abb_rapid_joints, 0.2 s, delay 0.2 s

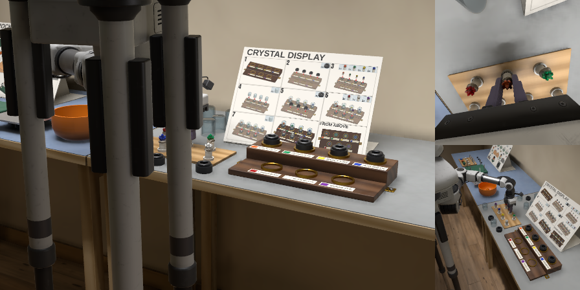R joints -58 90 94 114 92 85 139, 694 7 843, 1 0 -100, -27 -96 0, 20. Torso joints 614. Base. Camera -992 -513 1355, 93 24 -29, 25 -97 0
MoveAbsJ [-57.6,90.4,94.4,113.6,91.8,85.5,139.3], vmax, fine, tool0;
g_MoveTo 20.5;
Set_torso [614.0];
Set_base [0.0,0.0,0.0];

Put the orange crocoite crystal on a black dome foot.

MoveAbsJ [-51.9,93.5,88.7,111.9,86.6,89.7,135.4], vmax, fine, tool0;
g_MoveTo 16.9;
Set_base [0.0,0.1,0.0];
